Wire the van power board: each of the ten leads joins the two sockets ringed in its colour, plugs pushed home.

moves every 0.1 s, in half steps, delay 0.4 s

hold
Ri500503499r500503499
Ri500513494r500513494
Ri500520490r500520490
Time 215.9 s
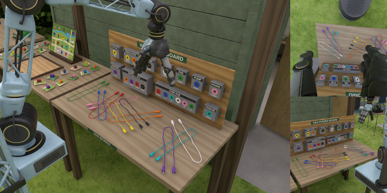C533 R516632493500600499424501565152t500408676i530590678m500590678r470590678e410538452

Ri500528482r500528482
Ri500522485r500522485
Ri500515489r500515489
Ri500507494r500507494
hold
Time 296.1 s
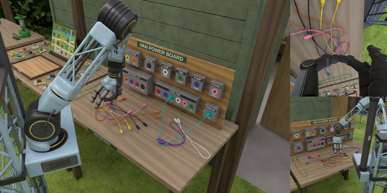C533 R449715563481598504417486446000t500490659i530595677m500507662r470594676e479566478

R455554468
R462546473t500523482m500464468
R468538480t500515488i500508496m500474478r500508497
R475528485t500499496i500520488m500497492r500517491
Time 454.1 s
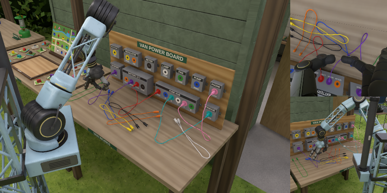C533 R436713593524597503420517558011t500480657i530624658m500514658r470624658e459571516

R530540405505494514500e503476443
R524558419505496509500m500501501e508494479
R517568444503498506500e515514513
R511566468e514524536
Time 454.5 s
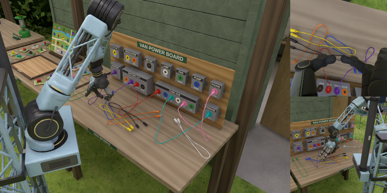C533 R441716571510599511416503555012t500481658i530623658m500516659r470623658e466563495

R503554486
R500540494
R500524497
hold
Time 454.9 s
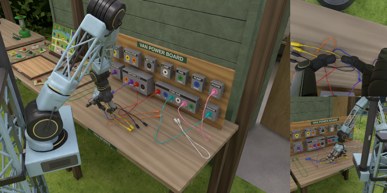C533 R446729556503599514415495552013t500481658i530623658m500517660r470623658e467561489

hold
hold
R503510500
R503522500500498500500
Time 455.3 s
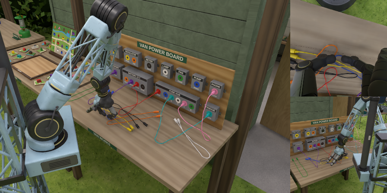C533 R446736555503599514415496552013t500481658i530623658m500517660r470623658e469565496

R503532500500496500500
R503536500r500502498
R501532499
R501526499
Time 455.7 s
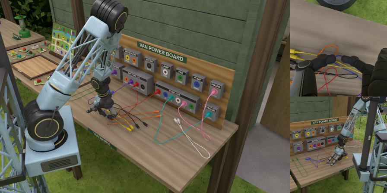C533 R446738555504599514415496552013t500481658i530623658m500517660r470623658e469566497

R501518499
R500514500
hold
R499504499t500501501m500498500r500502498
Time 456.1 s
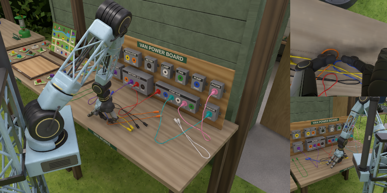C533 R447745555503599514414496550013t500481658i530623658m500517660r470623659e472571502

Rt500504501m500495500
hold
Rm500495500
Rt500503501m500496500
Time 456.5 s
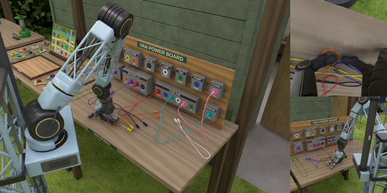C533 R447747555503599514414496551012t500481657i530623658m500517660r470623659e474574504

Rt500503501m500496501
R499504501m500496501
Rt500503501m500496501
Rt500503501m500495500
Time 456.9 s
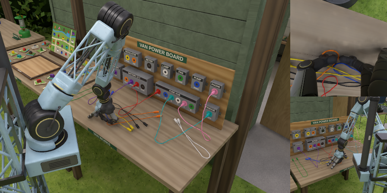C533 R447747555504599514414496550004t500485657i530623658m500512659r470622659e474574504

Rt500503501m500495500
Rt500504500m500495500
Rt500501499i500501499m500497498r500502498
Rt500504498i500498502m500492496r500499501
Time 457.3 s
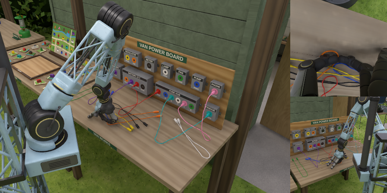C533 R447747555503599514414496550000t500487657i530623658m500508660r470622659e473574504

Rt500506496i500494505m500488493r500495504
Ri500491507r500492506
Ri500491507r500491507
Ri500491506r500492506
Ri500492506r500492505
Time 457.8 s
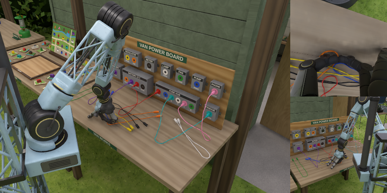C533 R447747555503599514414496550000t500488657i530623659m500507660r470621660e473574504

hold
R503502500t500509495m500485490
R503486500t500516490i500496503m500475481r500496502
R501464499t500521485i500496503m500467472r500495503
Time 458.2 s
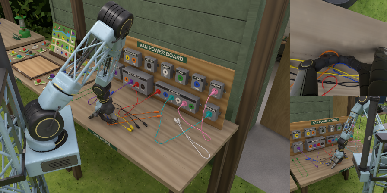C533 R447747555502599514414495550000t500488657i530616664m500507660r470612667e474574503

R499434499t500522484i500497502m500466471r500494503
R497412500i500499501r500494503e463438433
R499402501m500467472r500495502
R500402500t500523483m500465469r500495502
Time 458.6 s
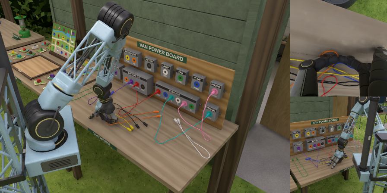C533 R447746555502599514414494551000t500488657i530612667m500507660r470606671e473573502

R499400501r500496502e472448412
R499396501501498501500e449444417
R500394500e426440422
R499394501i500499500e411442429
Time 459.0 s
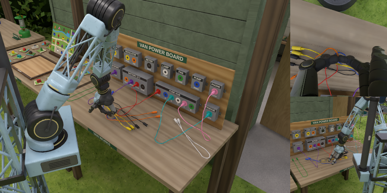C533 R447729555504599514414496550000t500489658i530608670m500507661r470599674e466561490

R500398503500500503500e405450438
R500402503i500498501e398456447
R504404504i500495503e390462457
R511404506i500494503e383466469
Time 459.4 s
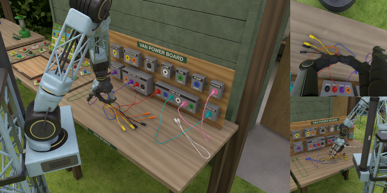C533 R447707555504599515413496550000t500489658i530608670m500507661r470595676e454548472

R519406509501500501500e396476478
R529418511i500497502e431486484
R545436516500502503500i500496502e482498492
R568458524
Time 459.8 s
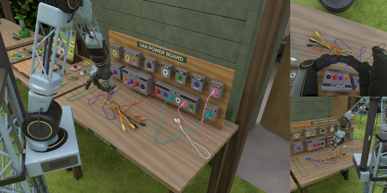C533 R447686555503599515413495550000t500489658i530606671m500507661r470595676e432538461

R585472528501500501500i500499500
R585470528i500499500
R567456523501500501500i500498501
R542438516i500497501
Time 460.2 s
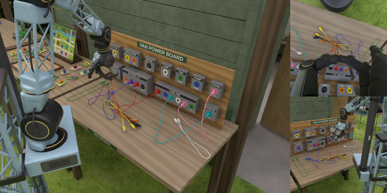C533 R452668557502599515414494550000t500489658i530600674m500507661r470595676e417535457

R521426508i500497501
R506424503
R500434503
R501450501
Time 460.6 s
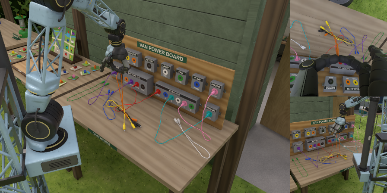C533 R469661563500599516414492550000t500489658i530597675m500507661r470595676e430537457

R501468499
R500484500
R500496500
hold
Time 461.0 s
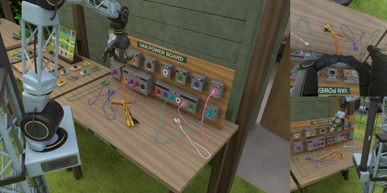C533 R472646564501599516414492550000t500489658i530594676m500507661r470595676e422536456

hold
hold
hold
hold
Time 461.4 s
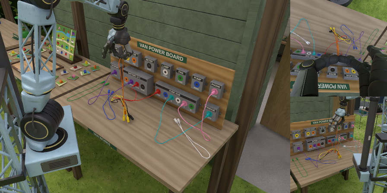C533 R472642564501599516414493550000t500489658i530594676m500507661r470595676e420535456

hold
hold
hold
hold
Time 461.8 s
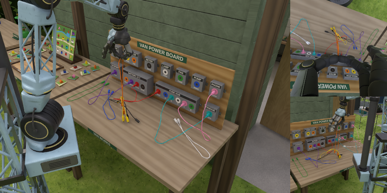C533 R472642564501599516414493550000t500489658i530594676m500507661r470595676e420535456

hold
R491512511
R480526526
R468544545
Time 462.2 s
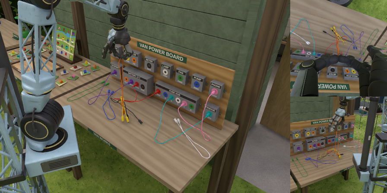C533 R472642564501599516414493550000t500489658i530594676m500507661r470595676e420535456

R459554559
R453562564
R453562564
R452566563
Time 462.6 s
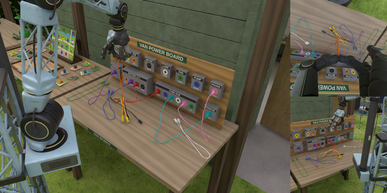C533 R470644566501599516414493550000t500489658i530594676m500507661r470595676e423536457

R453572562
R456580562
R459586559
R462594553
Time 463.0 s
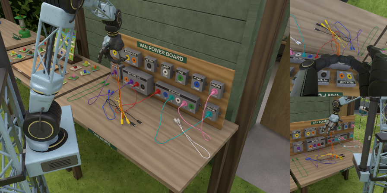C533 R461657579501599515414493550000t500489658i530594676m500507661r470595676e438541465

R465598548
R468602542
R471604540
R470602541
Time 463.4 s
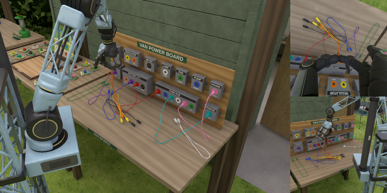C533 R451674593501599515414493550000t500489658i530594676m500507661r470595676e449548481

R468600545
R463588555
R454568566
R452544569
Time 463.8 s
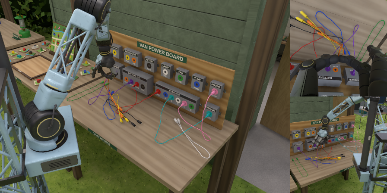C533 R444696602500599515414493550000t500489658i530594676m500507661r470595676e454558499

R453522564
R465506554
R474498540
R488490516t500520485i500498501m500468473r500498501e498506507
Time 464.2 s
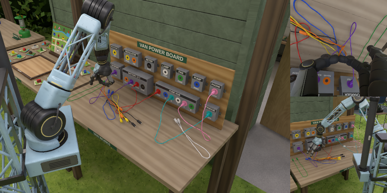C533 R436715614500599515414492550000t500489658i530594676m500507661r470595676e454570518

R506476492t500517488i500493503m500472478r500494502
R521456470t500514490i500492503m500476483r500493503
R533438453t500511493i500496502m500480487r500495502
R541426444i500502499r500501500
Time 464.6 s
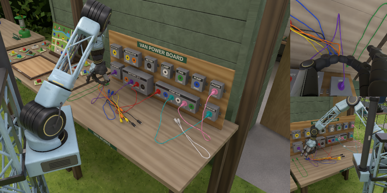C533 R427718626501599516414492550000t500489658i530594676m500507661r470595676e449576528

R544420438t500514491i500505498m500477484r500504498
R544420438t500516489i500505498m500474480
R544420438t500518487m500471477r500503498
R545422437t500520485i500502499m500468473r500502499
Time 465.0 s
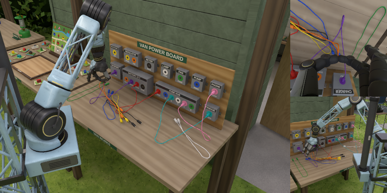C533 R431710621501599517414492550000t500489658i530588679m500507661r470589679e451570520

R548424434t500522483m500465470
R548426431t500523482m500464468r500501500
R548430431
R550432430i500501500
